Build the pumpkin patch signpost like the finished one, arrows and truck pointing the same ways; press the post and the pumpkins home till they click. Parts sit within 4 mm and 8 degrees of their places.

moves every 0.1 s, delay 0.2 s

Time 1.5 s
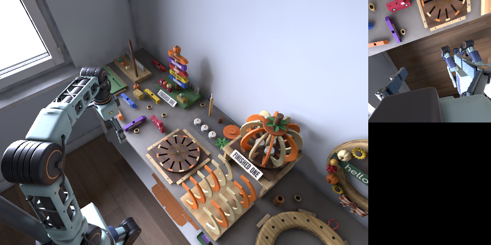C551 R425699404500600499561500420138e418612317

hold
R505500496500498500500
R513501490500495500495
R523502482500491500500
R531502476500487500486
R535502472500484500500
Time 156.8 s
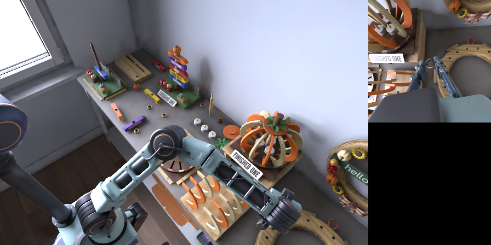C551 R581713339533582547582500442028e485640352

R460483535498498508500e466484516
R461485537498498509500e468486515
R463487538498498509500e470490514
R464487540498497509500e471492513
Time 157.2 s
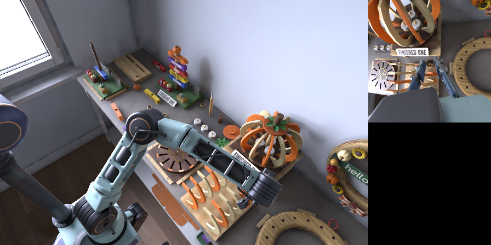C551 R563704352523586546583507444028e469632359

R464488541498497508500e472493512
R465488540499498508500e472494510
R464488540499498508500e473495509
R463488539499498507500e471495508
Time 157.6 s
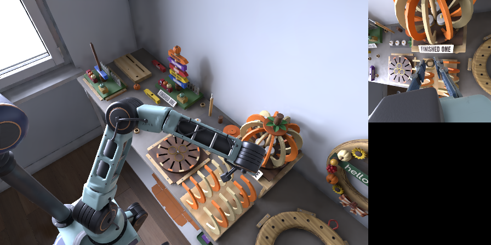C551 R547698368512589543583515446028e456627365

R463488538499499506500e470495506
R462488536499499504500e468495503
R462489535499499503500e466496502
R460489535e463496501
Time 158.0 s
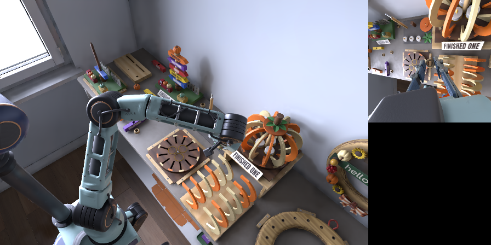C551 R531693386502591541582522447028e442625368

R459488534e461497501
R459488532501500499500e459500501
R458489533501500498500e455503501
R458489531501501497500e453507502
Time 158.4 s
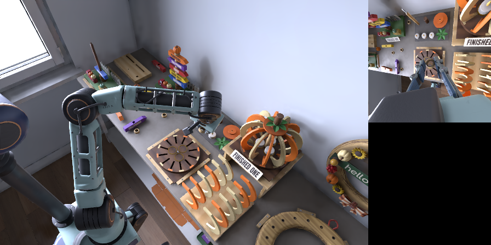C551 R513687401501591541582523447028e425623369

R458489530501501495500e451512502
R456489529501501494500e448516502
R455489529501501493500e446521501
R455489527501502491500
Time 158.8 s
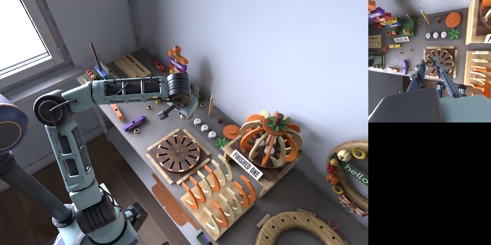C551 R495682415507590542582518446028e404627370

R456489525502502490500
R458489523502502491500
R462490522502502491500
R471493517501501493500e472524497
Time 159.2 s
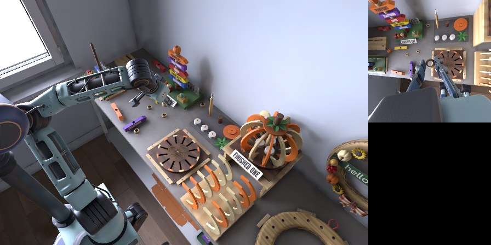C551 R474677427522587544583508444028e379638369

R480495511501500496500e483517499
R491498506501500499500e493507499
hold
R501500500500500500500
